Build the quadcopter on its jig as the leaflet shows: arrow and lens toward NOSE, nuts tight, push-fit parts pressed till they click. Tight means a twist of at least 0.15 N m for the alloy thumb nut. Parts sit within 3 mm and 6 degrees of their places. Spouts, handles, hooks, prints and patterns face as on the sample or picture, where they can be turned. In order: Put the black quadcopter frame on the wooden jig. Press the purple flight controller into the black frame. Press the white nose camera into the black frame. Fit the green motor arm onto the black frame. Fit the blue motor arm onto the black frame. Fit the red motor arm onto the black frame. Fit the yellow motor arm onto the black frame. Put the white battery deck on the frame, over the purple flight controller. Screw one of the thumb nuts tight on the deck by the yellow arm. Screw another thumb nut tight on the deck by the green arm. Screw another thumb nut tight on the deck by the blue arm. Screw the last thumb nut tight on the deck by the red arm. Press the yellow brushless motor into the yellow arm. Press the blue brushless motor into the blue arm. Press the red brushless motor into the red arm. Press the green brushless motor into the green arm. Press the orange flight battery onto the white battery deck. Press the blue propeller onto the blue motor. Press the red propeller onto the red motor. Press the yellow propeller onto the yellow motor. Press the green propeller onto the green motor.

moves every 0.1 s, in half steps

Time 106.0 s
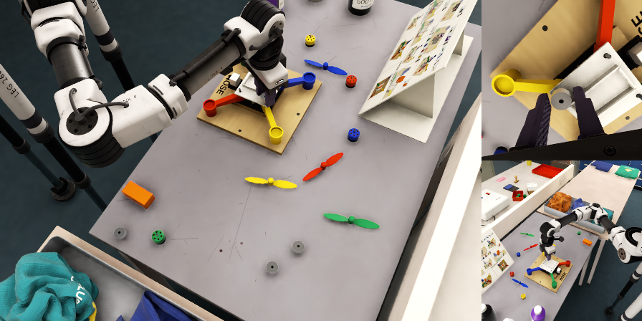C560 R499707406499600501448499585022e427652350

hold
hold
hold
R500500500500536500500
R500500500500574500500
R500500500500598500500
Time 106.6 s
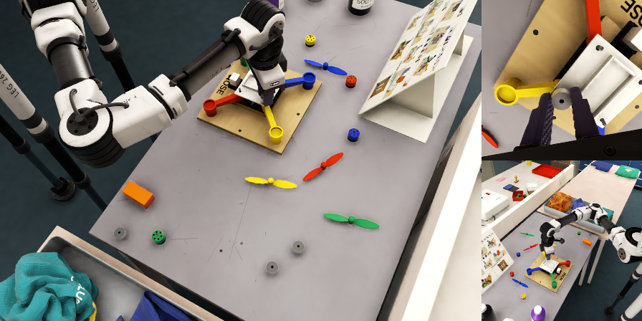C560 R499707406499600501472499596021e427653350

R500500500500610500500
R500500500500616500500
R500500500500616500500
R500500500500616500500
R500500500500616500500
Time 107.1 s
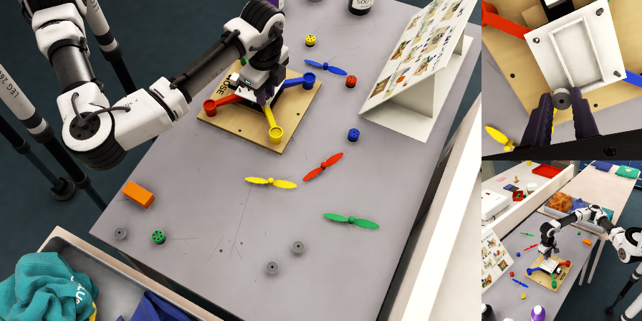C560 R499707406500600501570500571021e427656350

R500500500500616500500
R500500500500618500500
R500500500500618500500
R500500500500616500500
R500500500500616500500
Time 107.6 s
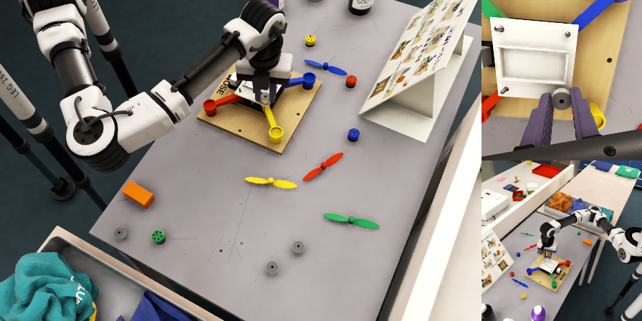C560 R499707406499600500596501471021e428659351

R500500500500616500500
R500500500500618500500
R502500501500618500500
R502500501500616500500
R500500500500616500500
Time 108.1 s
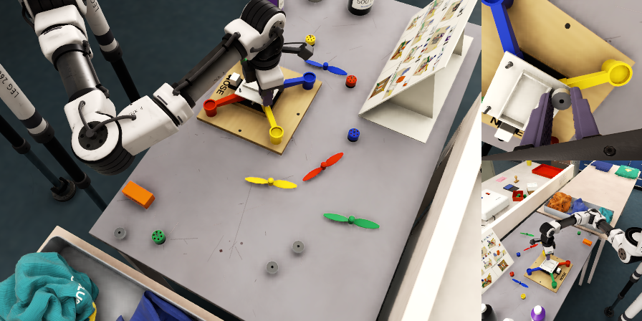C560 R499707406499600500518500402021e428663351

R500500500500616500500
R500500500500616500500
R500500500500618500500e491402487
R500500500500618500500e486324487
R499500497500618500500
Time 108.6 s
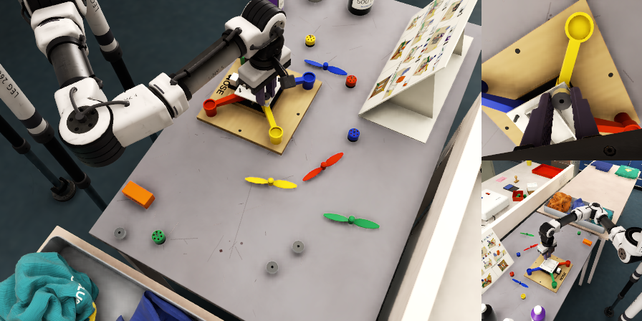C560 R499707406499600501421500438021e427647350

R501500498500616500500e496468500
R502500501500616500500
R500500500498616499500e501484503
R500500500500606500500
R501500498500588500510
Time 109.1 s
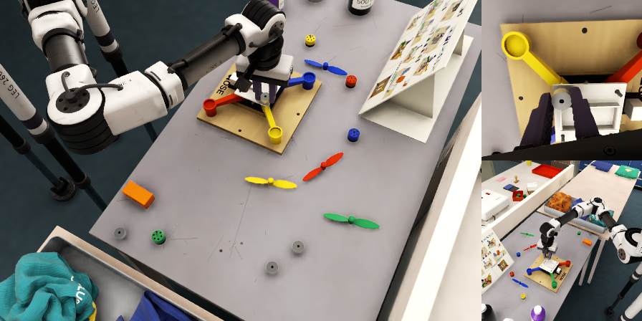C560 R499707406499600501407499538021e427642351

R501500498500552500508
hold
R500500500500504500500
hold
hold
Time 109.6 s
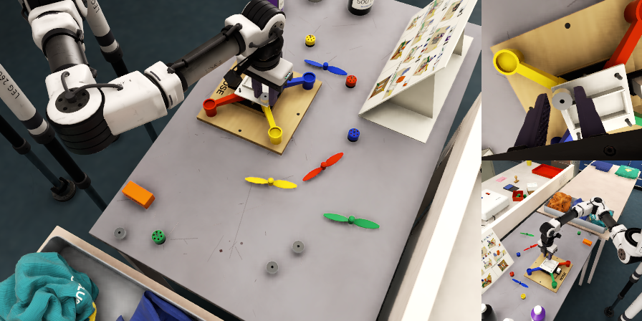C560 R499707406499600501419499558029e427642351

hold
hold
R500500500500464500500e500498500
R500500500500426500500
R500500500500404500500e502504501
R500500500500394500500
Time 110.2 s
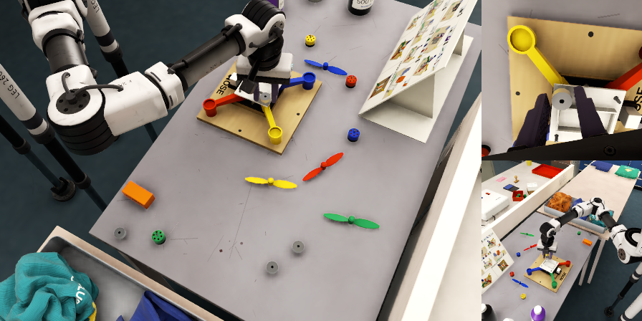C560 R499707406499600501400499507029e427642351

R500500500500388500500
R500500500500386500500e499512497
R500500500500386500500
R500500500500386500500e502504501
R500500500500386500500
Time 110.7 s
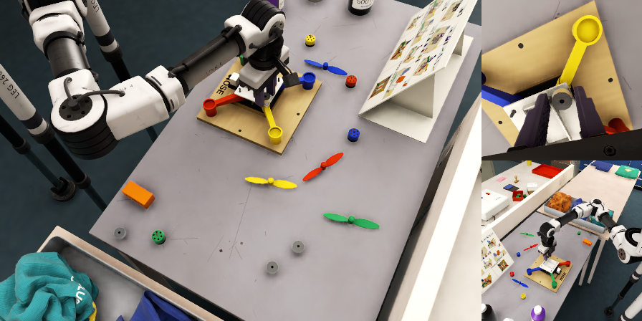C560 R499707406499600501446500416029e427645350

R501500498500386500500e500504500
R501500498500386500500
R500500500500386500500e502504501
R499500502500386500500
R500500500500386500500e502504501
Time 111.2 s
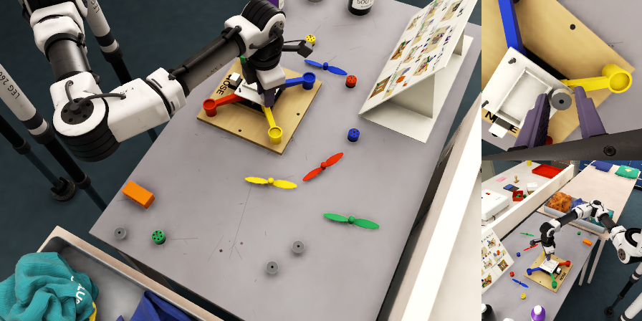C560 R499707406499600501547501412029e427647350

R500500500500386500500
R500500500500386500500e502502501
R500500500500386500500
R500500500498386499500
R500500500500386500500e502504501
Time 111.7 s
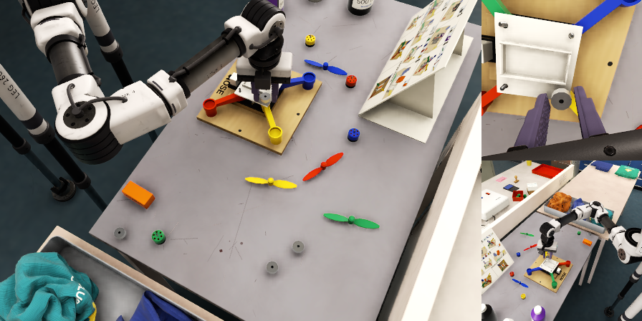C560 R499707406499600500600501499029e427649350

R500500500500386500500
R500500500500386500500e500502500
R500500500500386500500
R500500500500386500500e500504500
R500500500500388500500
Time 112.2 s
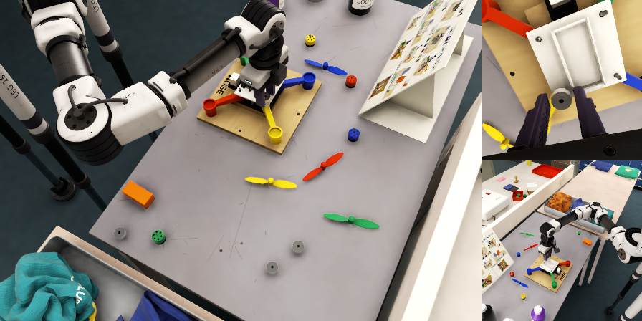C560 R499707406499600500550500587029e427650350

R500498500500398500500e500502500
R500500500500414500470
R500500500500448500500
hold
hold
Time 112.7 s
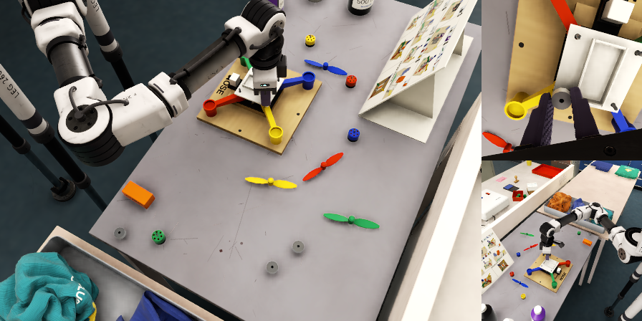C560 R499706406499600500501500600021e427651350

R498500499500500500500
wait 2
R500500500500534500500e498492499
R500500500500570500500
R500500500500592500500
R500500500500604500500e498492499
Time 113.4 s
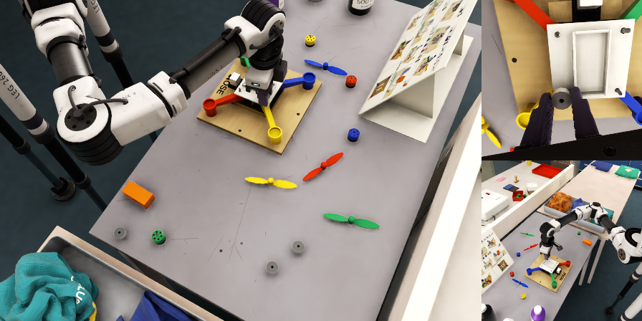C560 R499707406499600500542500591021e427651350

R500500500500610500500
R500500500500612500500
R500500500500612500500e500498500
R500500500500610500500
R502500501500602500500e500492500
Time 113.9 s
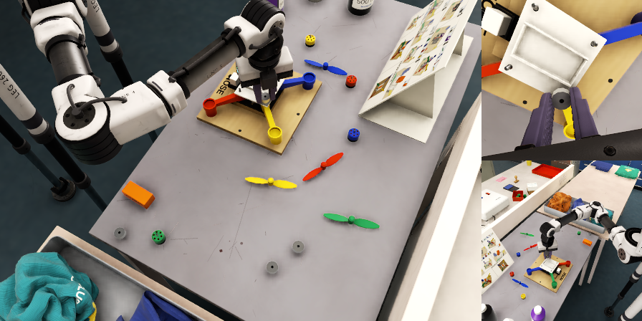C560 R498707406499600501599501514020e427649350

R502500501500588500500
R502500501500554500500
hold
R501500498500508500500
hold
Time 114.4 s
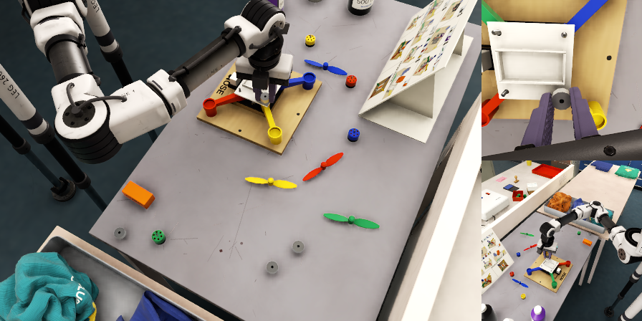C560 R498707406499600501597501476020e427649350

R501500498500506500510
hold
hold
hold
R499496502
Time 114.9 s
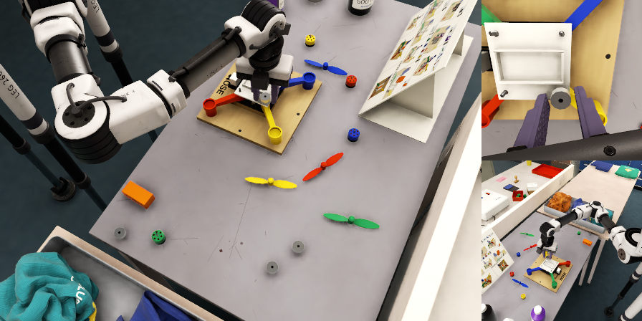C560 R499707405499600501596501473030e427649350

R499478502500498500500
R503460495500496500506
R507458466500494500500e485476495
R512466431500492500500e473478492
R516480399500488500500
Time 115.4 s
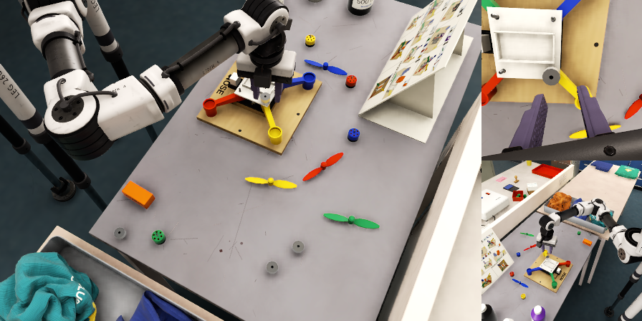C560 R500698398499600501597501477036e424644349

R520496381500482500500
R523506374500480500500e474512490
R523514374498480499500e481506493
R521518378498480499500e485510495
R520524381500480500500e496514498
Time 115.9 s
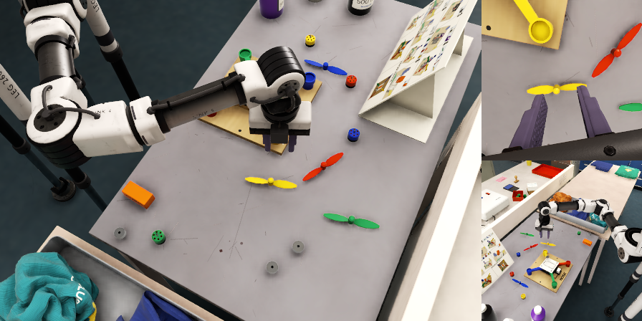C560 R506700365499600501600501495036e418647347

R517526396500484500500e500512500
R516528413498488499500e508514502
R513532438498492499500e510514502
R509534462498496499500
R504522482
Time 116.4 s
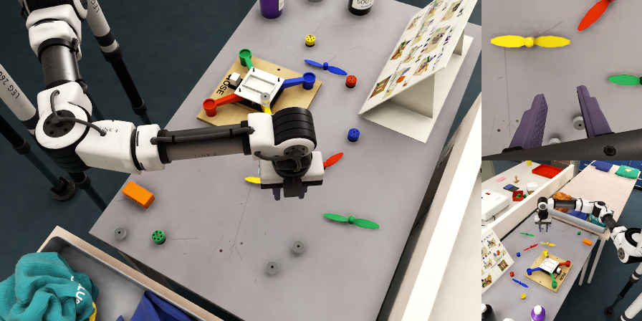C560 R509708344499600501600501505036e419651347

hold
hold
hold
hold
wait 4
R502494486500498500500
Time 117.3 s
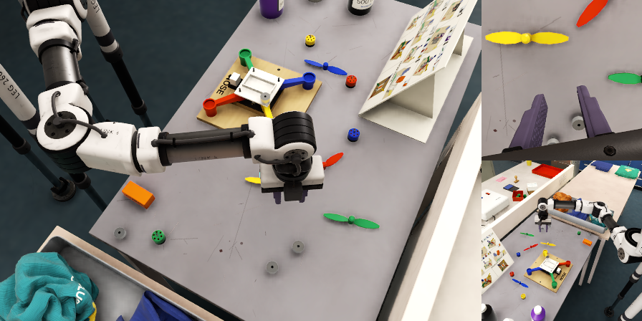C560 R509709344499600500600501505036e419651347

R506488468500494500500
R509498447500490500500
R511512433500490500500
R512522431500492500500
R511526439500492500500
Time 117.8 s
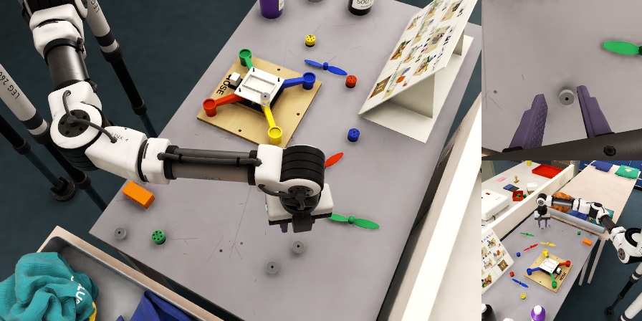C560 R512711328499600501599501513036e424652349

R507528457498494499500
R505526474
R503516488
R501506498500500500500
Re498490499
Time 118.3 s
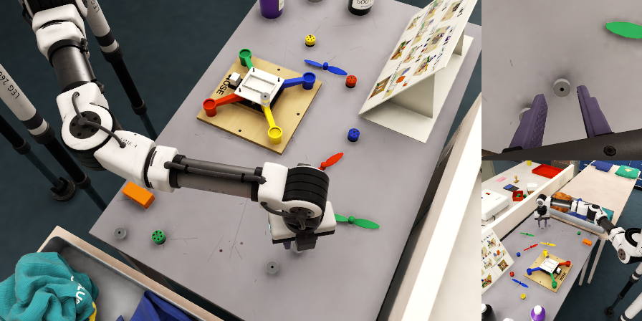C560 R513716323499600501599501515036e427655350

hold
hold
R500510500
R501522498
R501528498
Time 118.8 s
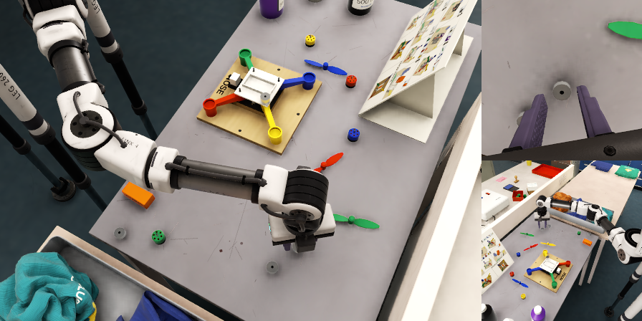C560 R513719323499600501599501515036e427655350

R500526500
R500520500
R500516500
hold
hold
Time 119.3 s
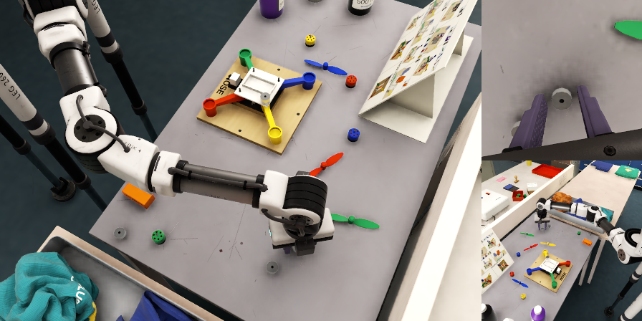C560 R513723323499600501599501515036e427658350

R500498500500500500464
hold
R500500500
hold
hold
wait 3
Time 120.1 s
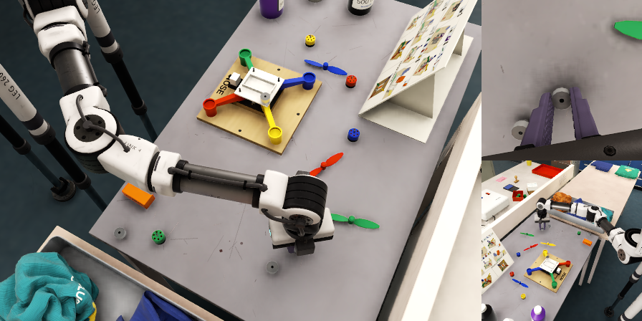C560 R513723323499600501599501515020e427658350

R500482500500498500500
R497462505500494500500
R493454530500486500500
R488456559500476500500
R484458583500464500500e465478486
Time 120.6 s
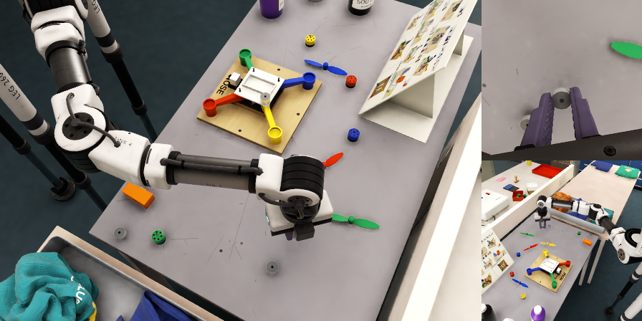C560 R511714329499600500597501526020e423654349

R480458601502452501500e467476489
R477462611502444501500e473476492
R477466613502436501500
R478468615502430501500
R477468617502428501500
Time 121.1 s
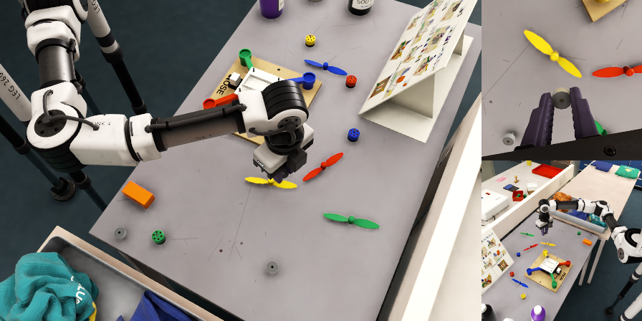C560 R506703358500600500570500572020e416649347

R477470617500426500500e504484502
R478472615500424500500e514484504
R477474617502426501500e519486507
R477478617502430501500
R478486613502434501500
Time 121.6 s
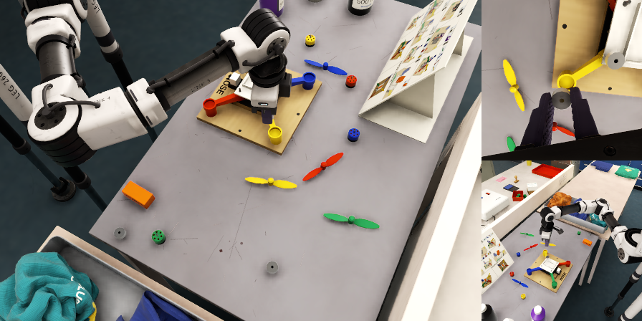C560 R499696389500600500509500600020e420646348

R480492610502442501500
R482504595500454500500e540502514
R485514579500466500500e537500515
R489522557502476501500
R491526538502486501500
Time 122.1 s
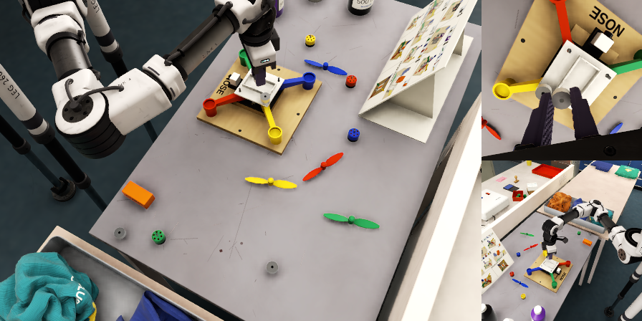C560 R495697413500600500469499595020e429647351

R496518518500494500500
hold
hold
hold
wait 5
R497494516500492500500
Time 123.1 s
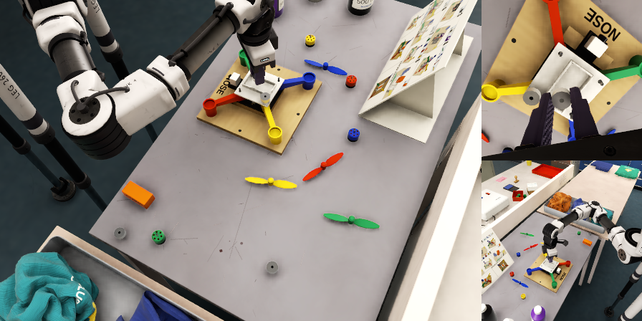C560 R494700415500600500467499594020e430648352

R493488534500480500500
R489494552500470500500
R488506560500466500500
R492518547500476500500
R495524524502490501500
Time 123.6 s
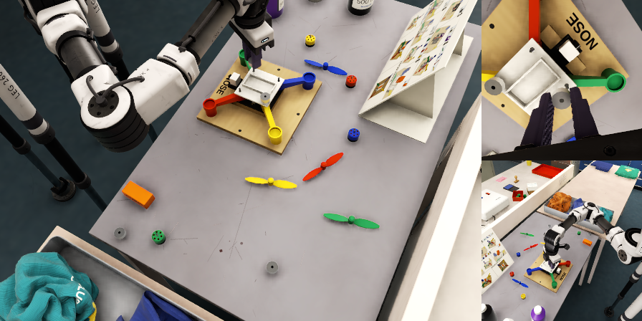C560 R492700427500600500446500584020e438649355

R498516510502496501500
R499506502
hold
hold
R501504498
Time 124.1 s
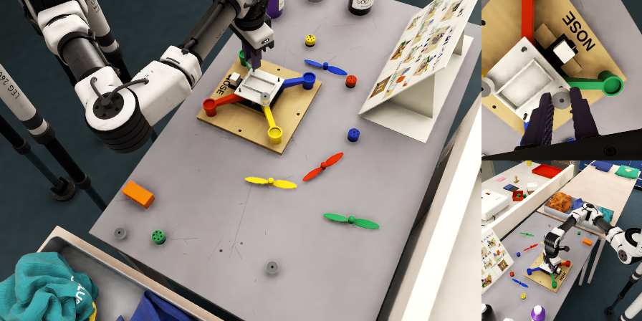C560 R492702428499600501444499583020e438650356

R503506499498498499500e502496501
R503512499e500494500
R500516500e500504500
R500514500e500508500
R500510500
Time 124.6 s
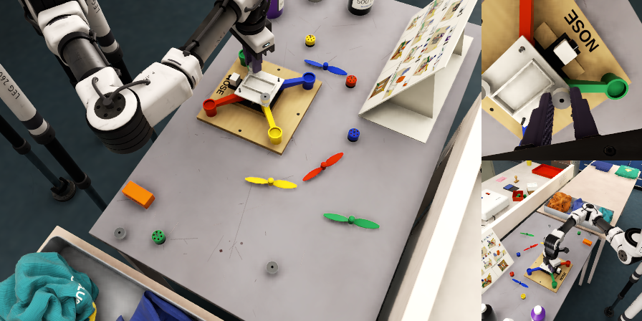C560 R492705428499600500443499582020e438650356

hold
hold
R500504500500536500500
R500504500500572500500
R500504500500594500500e500494500
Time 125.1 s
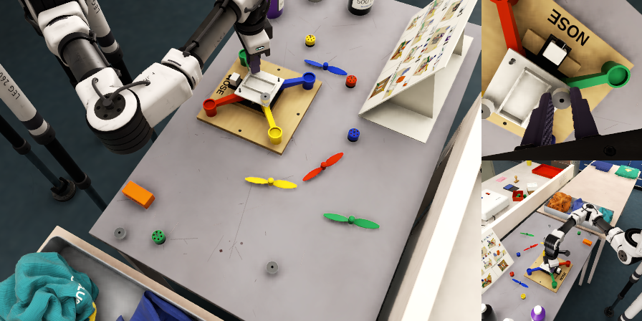C560 R492705428499600500474499597020e438651356

R500504500500606500500
R500504500500612500500e498490499
R500504500500614500500
R500504500500614500500
R500502500500614500500e500492500
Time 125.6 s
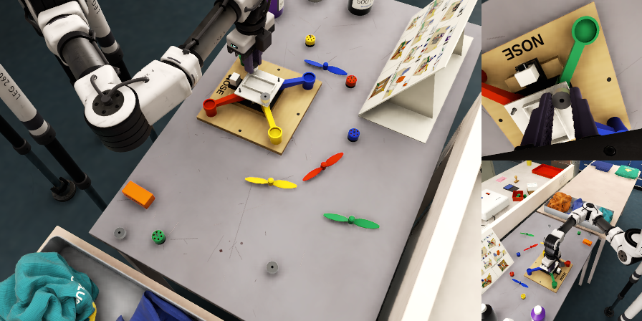C560 R492705428499600500570500571020e438649356

R500502500500614500500
R501502498500614500500
R501502498500612500500e498492499
R500502500500612500500
R500502500500612500500e498490499
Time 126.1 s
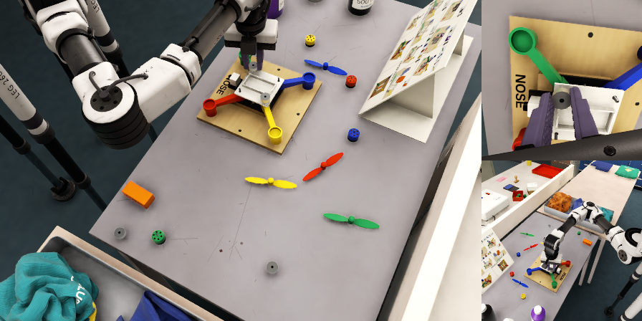C560 R492705428499600500597501474020e438647356

R500502500500612500500
R500502500500612500500e501488503
R500502500500612500500
R500502500500612500500
R500502500500612500500e501490503
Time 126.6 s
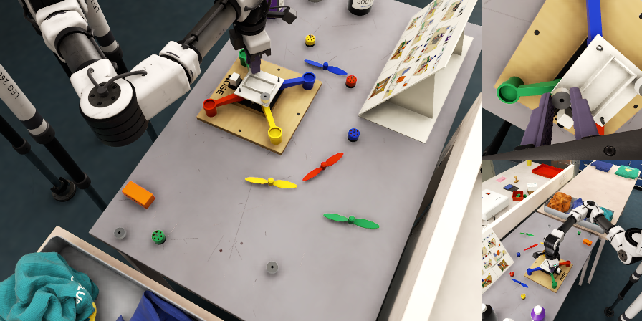C560 R492705428499600501526501404020e438645356

R500502500500612500500
R500500500500612500500e499484502
R500500500500612500500
R500500500500612500500e499484502
R500500500500612500500
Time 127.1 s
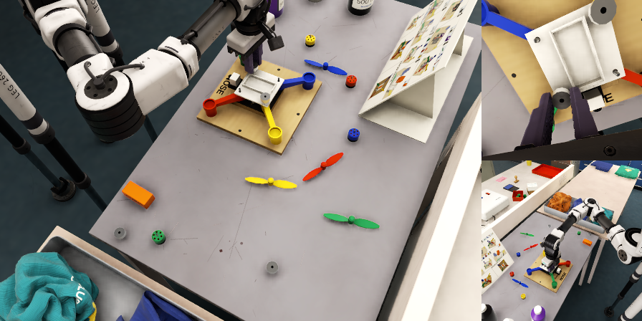C560 R492705428499600501430500429020e438641356

R500500500500612500500e497482501
R500500500500612500500
R500500500500612500500
R500500500500602500500e500482504
R500500500500584500510
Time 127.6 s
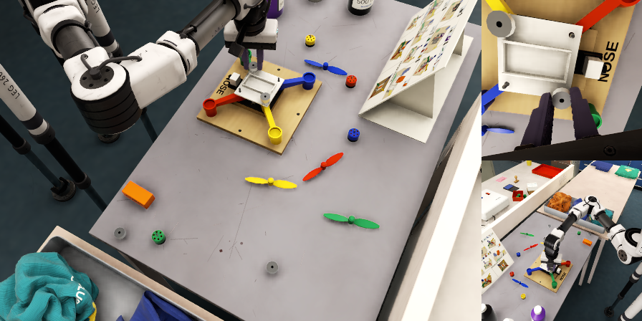C560 R492705428499600501402499520020e437637357

R500500500500550500509
R500500500500518500500
hold
hold
hold
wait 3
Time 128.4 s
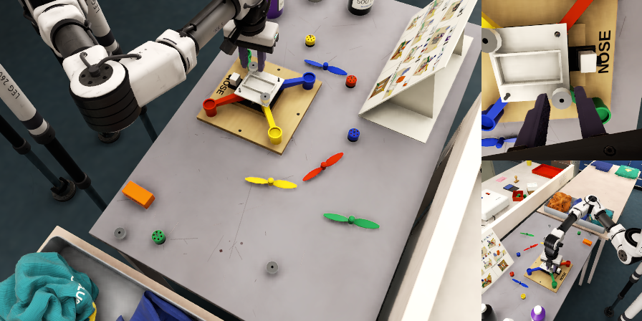C560 R492705428499600500406499534029e437636357

R500500500500464500500
R500500500500426500500
R500500500500402500500e501512498
R500500500500390500500
R500500500500384500500e501512498
